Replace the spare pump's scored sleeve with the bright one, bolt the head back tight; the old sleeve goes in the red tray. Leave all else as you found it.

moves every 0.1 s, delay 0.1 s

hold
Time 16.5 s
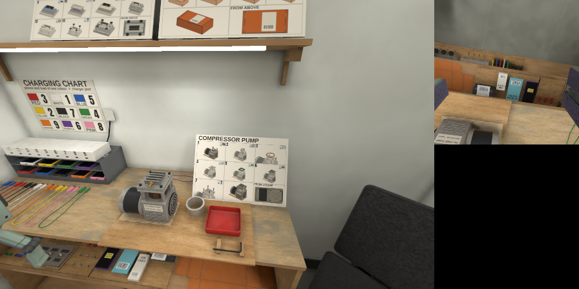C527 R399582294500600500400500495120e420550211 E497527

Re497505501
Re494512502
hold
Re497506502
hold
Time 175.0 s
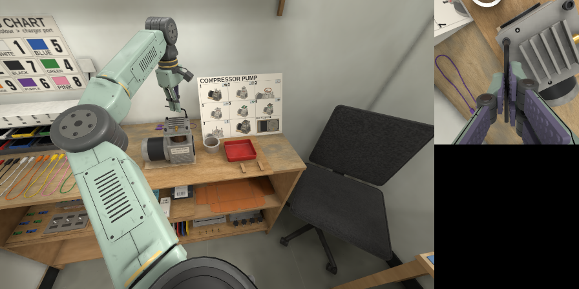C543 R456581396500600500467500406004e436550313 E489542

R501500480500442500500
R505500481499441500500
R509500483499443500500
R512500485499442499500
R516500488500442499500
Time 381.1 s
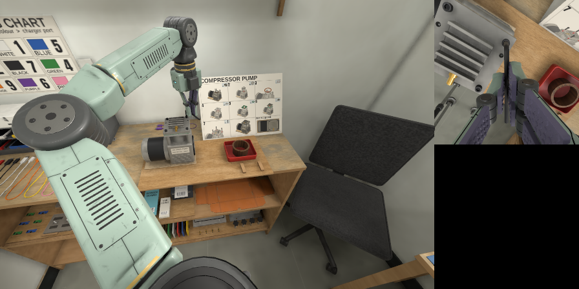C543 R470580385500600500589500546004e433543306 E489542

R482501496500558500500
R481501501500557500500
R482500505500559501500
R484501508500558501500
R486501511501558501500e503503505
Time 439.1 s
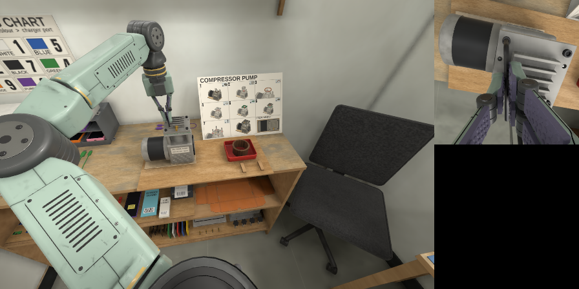C543 R447581380501600500600499505004e423547297 E489542

R481501504500555501500
R482501507500556501500
R485501511501555501500e504500506
R486501514501556501500e507497508
R490501516501556501500
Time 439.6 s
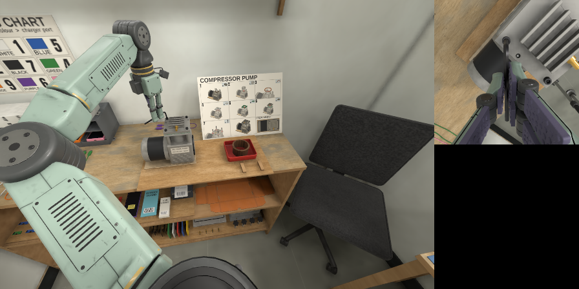C543 R439582384501600499566499425004e425549300 E489542

R493501517501553501500
R496501512501535500500
R498501506501517500500
R499501502502508500500
R499501502501506500500
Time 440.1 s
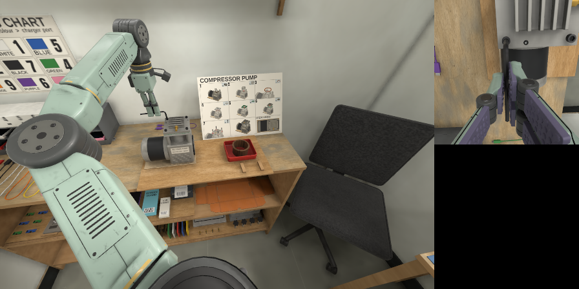C543 R436581389500600500509500400004e428550305 E489542

R499501502500506500500
R499501502500506500500
R499501502501505500500
R499501502501506499500
R499502502500506499500
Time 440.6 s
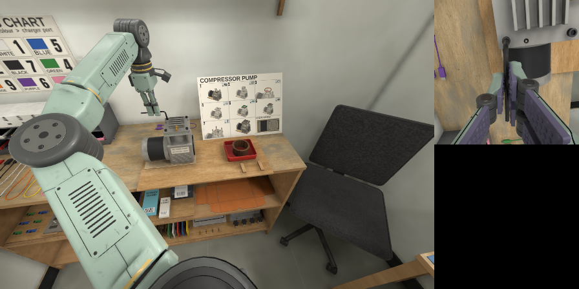C543 R436581390500600500502500400004e428550305 E489542

R499502502500506500500
R499501502501506500500
R499502502501506500500
R499502503500509500500
R500502504500513500500
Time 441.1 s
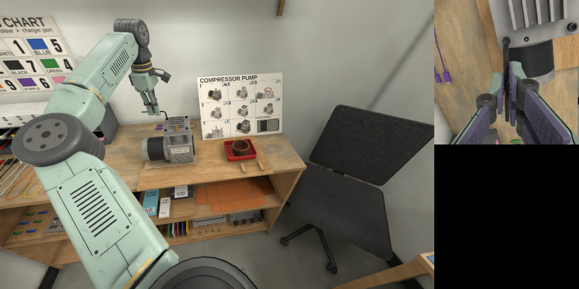C543 R436581391500600500491500400004e429550306 E489542

R500502505500515500500
R500502505500514500500
R500502504500511500500
R500502503501508499500
R500502502501506499500
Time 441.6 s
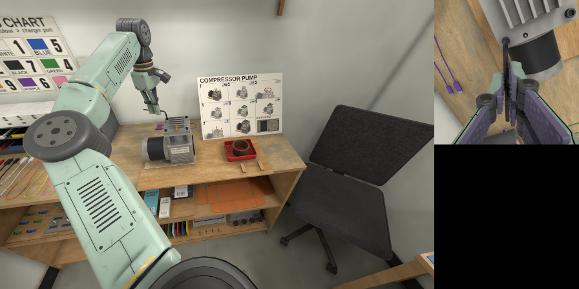C543 R437581393500600500473500404004e431550308 E489542

R500502502500506500500
R500502503500507500500
R500502504501507500500
R500502504501507500500
R500502505501507500500
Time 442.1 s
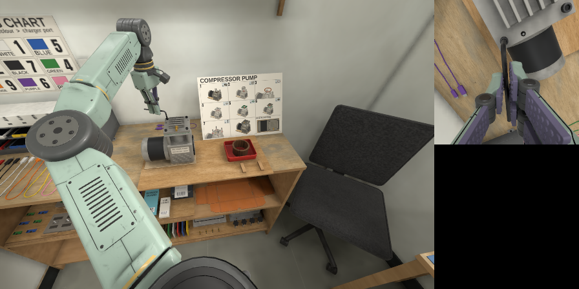C543 R437581393500600499466499406006e431550309 E489542

R501502505501507500500
R501502506501507499500
R501502506501507499500
R501502507502507500500
R502503507502507500500
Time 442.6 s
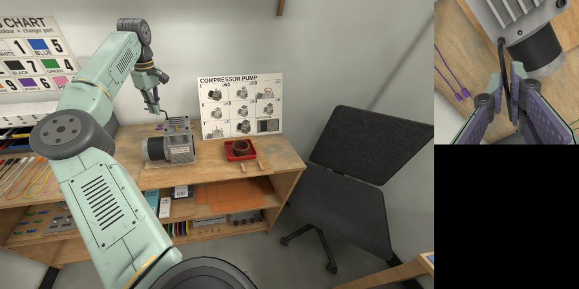C543 R437581394500600499459499409008e432550310 E489542

R500501501500500500500
hold
hold
hold
hold
R500502500502487499500
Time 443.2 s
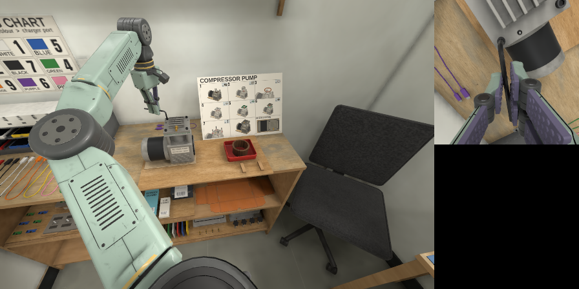C543 R437581393499600498461498408008e432550309 E489542

R500502497502475499500
R500501496501482499500
R500501498501493499500
hold
hold
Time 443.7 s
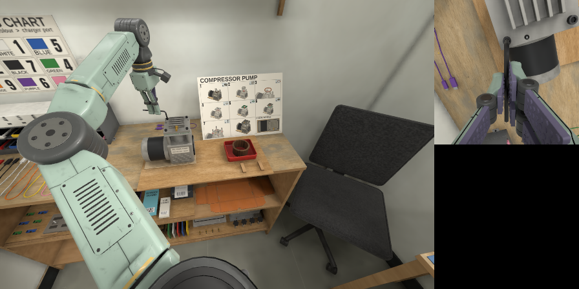C543 R436581392501600501485501401004e430550307 E489542

R501496500
R501492500
R501493500
hold
hold
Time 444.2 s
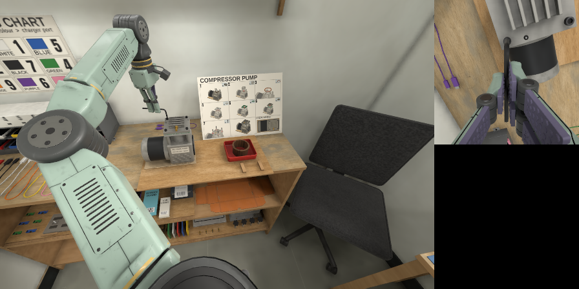C543 R437579392501600501484501401004e431549307 E489542

R500498490499476500500
R502496479499451501500
R505494475499441501500
R509494477500442499500
R513495481500443499500
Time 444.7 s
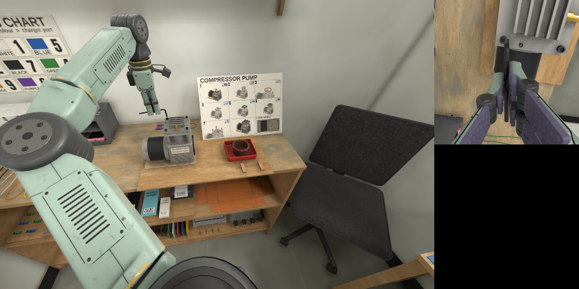C543 R438577384499600500550500413004e425546299 E489542

R516495482499441499500
R518495484499442500500
R520497485500441500500
R521499488500441500500
R520500491500442499500
